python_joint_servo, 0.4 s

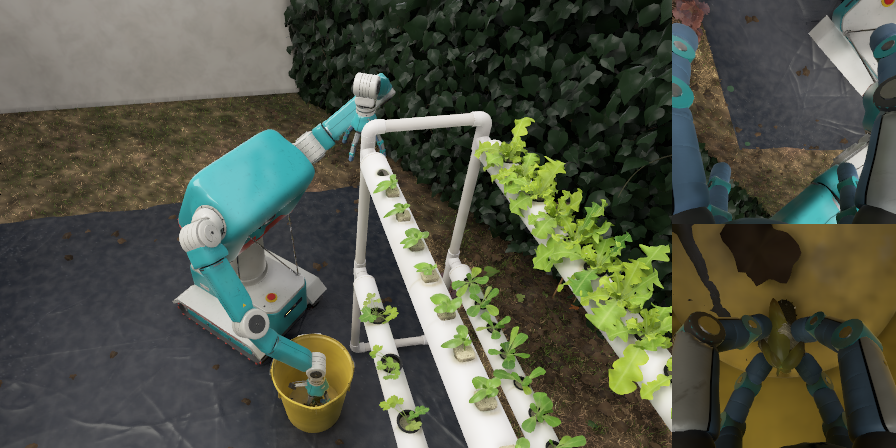R joints 64 21 -69 37 -122 48 126, 512 -208 60, 1 1 -100, 0 100 1, 27, tips 0 -20 122, 15 0 122, 0 20 121, -20 0 121. L joints 162 76 -79 102 -42 115 -17, 392 225 872, 1 0 -100, 0 -100 0, 126, tips 0 73 123, 73 0 123, 0 -73 123, -73 0 123. Torso joints 11. Camera 1080 -944 1750, -42 62 -67, 82 57 1
right.servo_j([1.115, 0.360, -1.203, 0.643, -2.127, 0.830, 2.199])
right.gripper.move(0.027)
right.move_thumb(0.000, -0.020, 0.122)
right.move_index(0.015, 0.000, 0.122)
right.move_middle(0.000, 0.020, 0.121)
right.move_ring(-0.020, 0.000, 0.121)
left.servo_j([2.828, 1.327, -1.375, 1.788, -0.738, 2.009, -0.296])
left.gripper.move(0.126)
left.move_thumb(0.000, 0.073, 0.123)
left.move_index(0.073, 0.000, 0.123)
left.move_middle(0.000, -0.073, 0.123)
left.move_ring(-0.073, 0.000, 0.123)
torso.move(0.011)

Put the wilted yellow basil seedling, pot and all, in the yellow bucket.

right.gripper.move(0.031)
right.move_thumb(0.000, -0.023, 0.122)
right.move_index(0.018, 0.000, 0.123)
right.move_middle(0.000, 0.023, 0.121)
right.move_ring(-0.023, 0.000, 0.122)
